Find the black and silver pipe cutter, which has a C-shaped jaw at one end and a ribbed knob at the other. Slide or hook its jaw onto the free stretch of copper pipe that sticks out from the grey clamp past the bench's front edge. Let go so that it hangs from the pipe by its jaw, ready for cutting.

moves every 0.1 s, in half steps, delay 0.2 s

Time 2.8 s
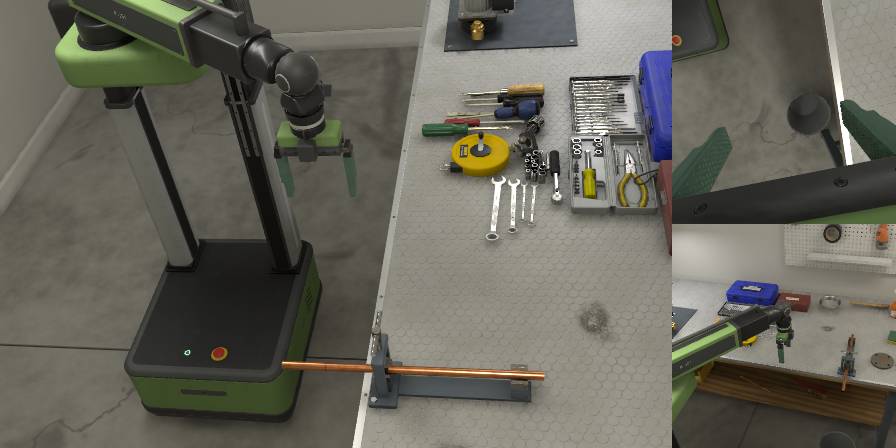C542 R459747548500600500599500486110e441680565

hold
R509500508500492500500
R523500523498478499500
R552500540494456498500
R584498554489434495500
R613496557481418492500
R633494554473410489500
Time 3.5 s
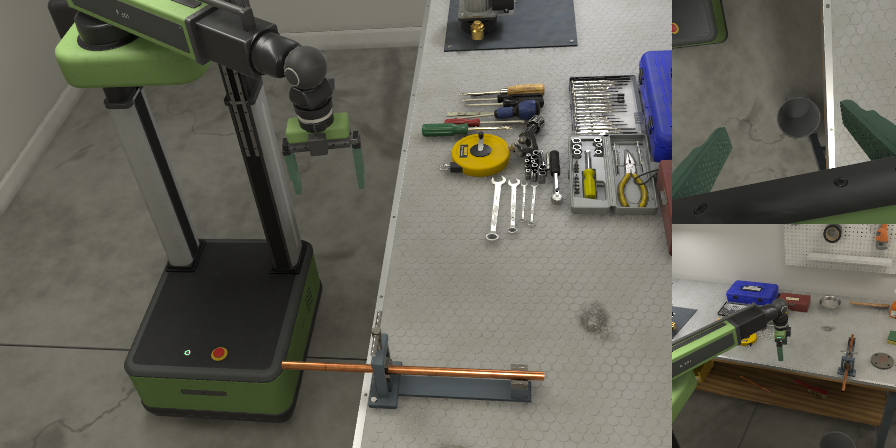C542 R465747552501600498600499503110e444680568

R642488550467408488500
R646484548465410488500
R647480551463414490500
R647478554463418490500
R642476565466420494500
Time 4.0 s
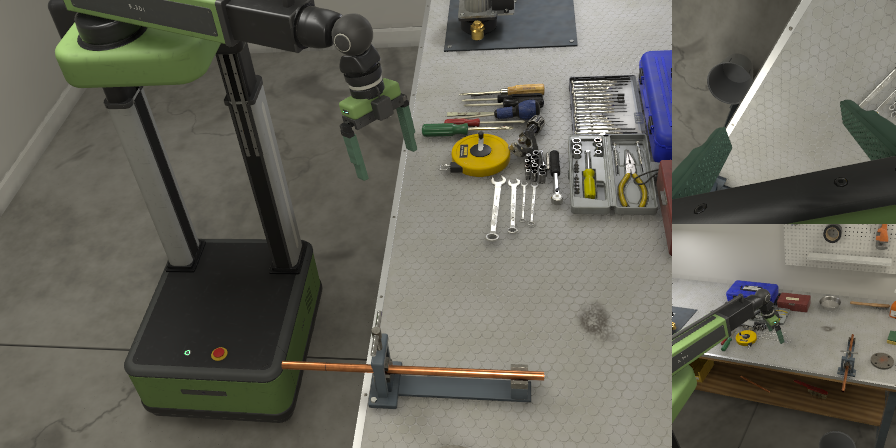C542 R495745564515597481575501566110e461680587

R635478575469422496460
R624484588472422503460
R614488599476422508460
R607494609478424512460
R602496613479424513464
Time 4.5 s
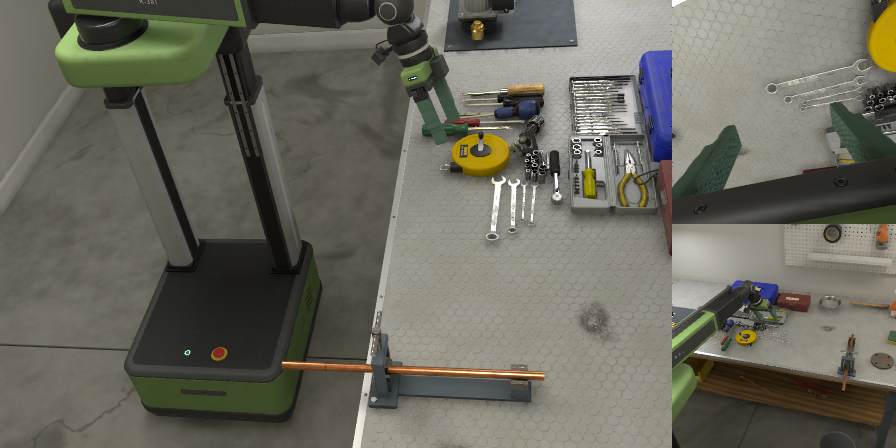C542 R524741580531591472524520595083e478680606

R600500616479424513500
R597500617479424513500
R596500618479426513500
R596498618478426512500
R596498615478428512500
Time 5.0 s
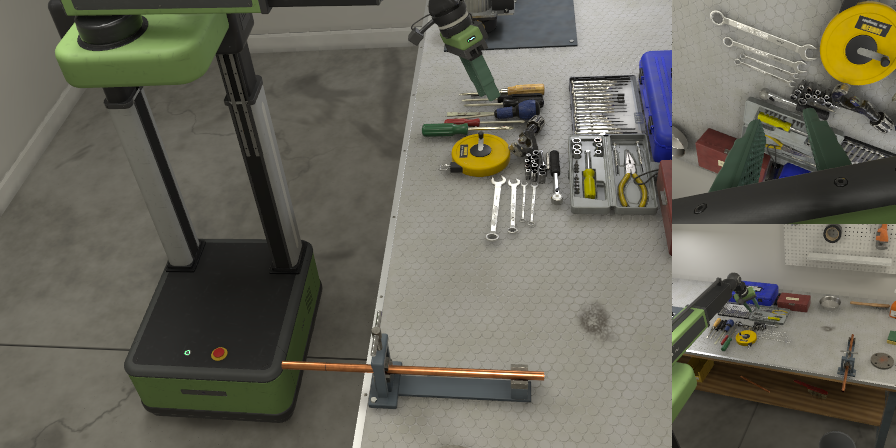C542 R547740606537590477466536587040e496680624

R592498610478430512500
R578500596482440509500
R559498574486454507500
R536498546491472503500
R519498522
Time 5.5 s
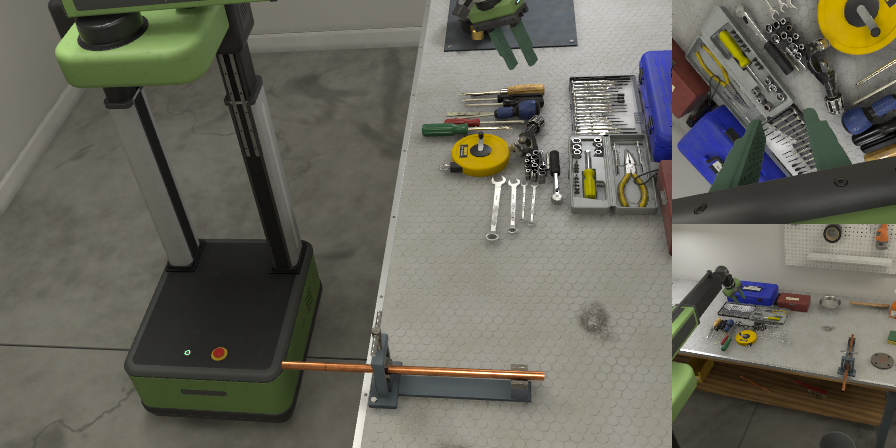C542 R567741630539590482425543551040e515680643

R506500506
hold
hold
hold
R500502500
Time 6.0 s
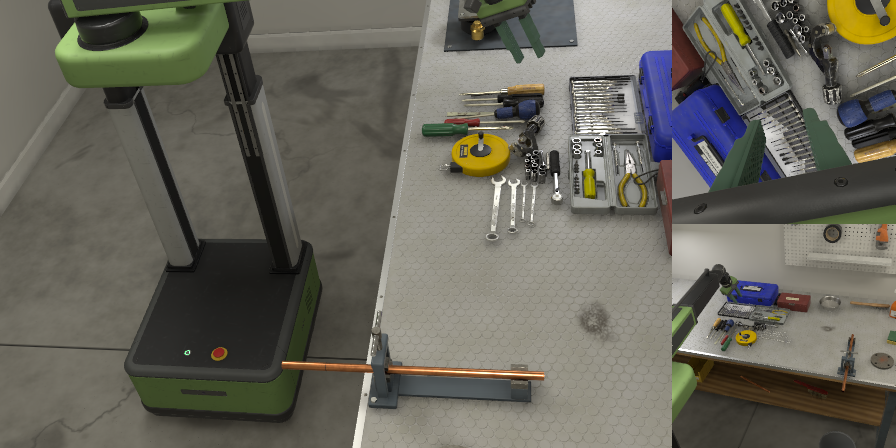C542 R570740634540590482421543543040e519680648

R500512500e499512497
R500526500e499526497
R500544500e502540497
R499558497e505550496
R499568497e509554494
R500568500e509554494
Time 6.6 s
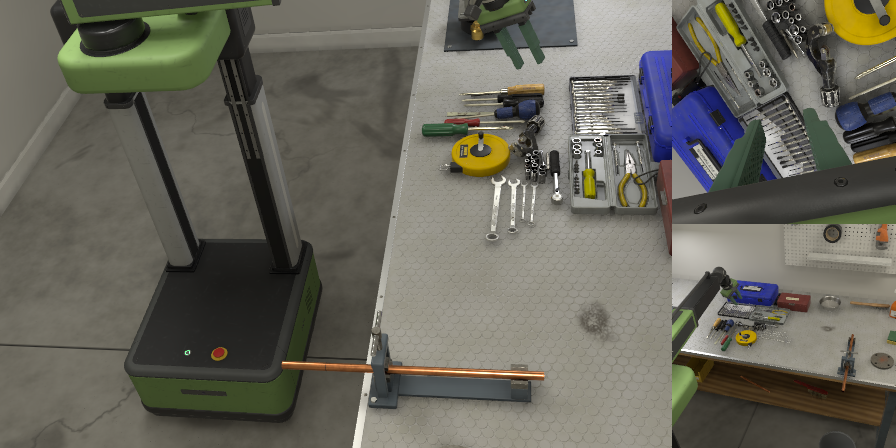C542 R570745635540590483421543543040e519684648

R500564500e504554498
R500564500e501554498
R500562500e501554498
R500562500e501554498
R500564500e501554498
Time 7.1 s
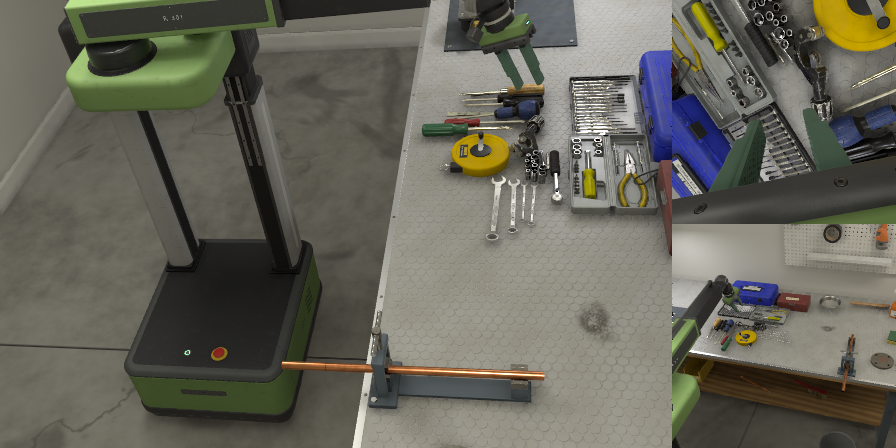C542 R570759634538591483420542544040e520696647

R500562500e501554498
R500564500e502554497
R500562500e501554498
R500558500e498554499
R500550500e492554502
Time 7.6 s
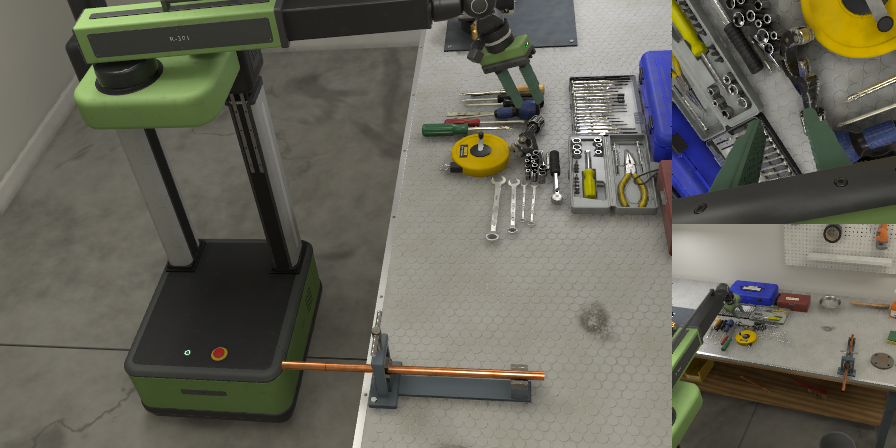C542 R570771634538591483420542544040e520709647

R500534500e493538500
hold
hold
R498500499
hold
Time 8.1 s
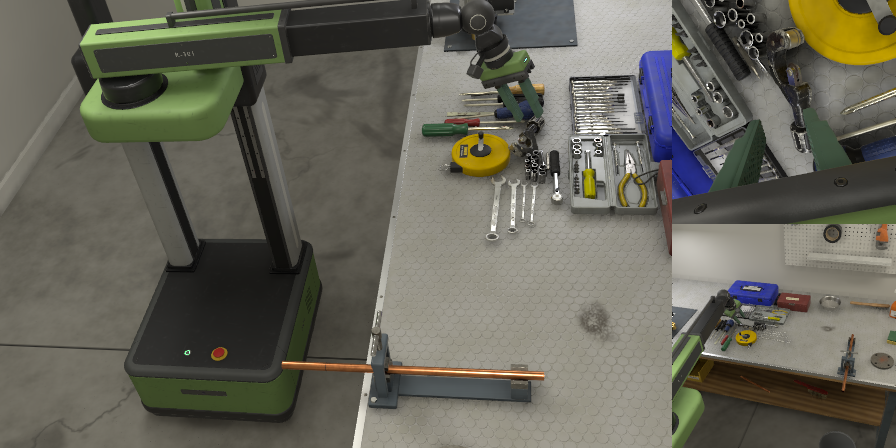C542 R570779634540590483421543543040e519719647

hold
hold
R496500499
R493500500502500501500
R493500500
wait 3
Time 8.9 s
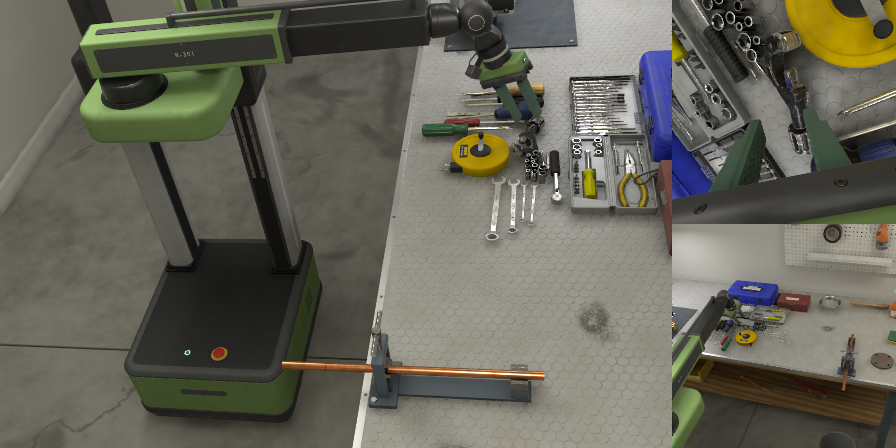C542 R569779634540590483421543543040e518719647

R500504500
R500516500e500516500
R500536500e501534498
R500552500e503548499
R499558497e501554498
R499550497e497552501
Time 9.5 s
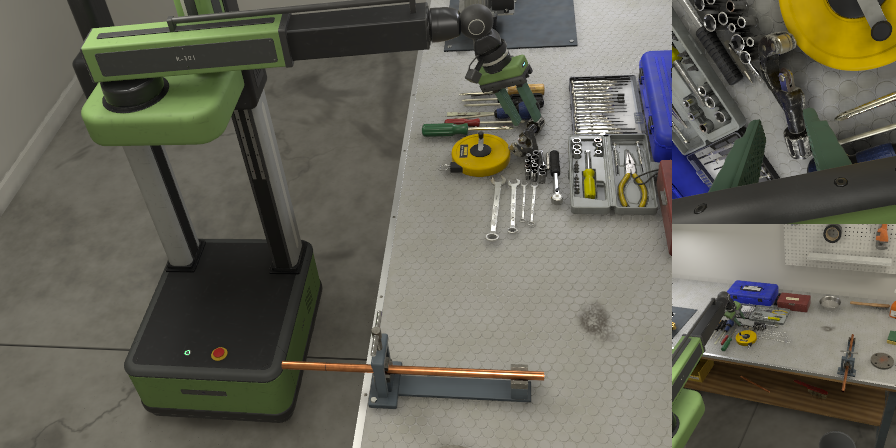C542 R569783635539590483421543544040e518721647

R498534499e497536501
R500516500
hold
hold
hold
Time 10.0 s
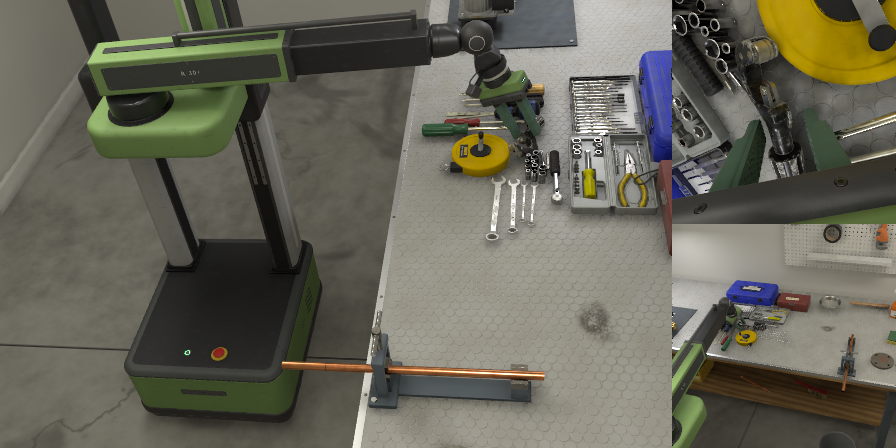C542 R569791634539590483421543544040e518731647

hold
R504500498
R505498496498500499460
R505498496
hold
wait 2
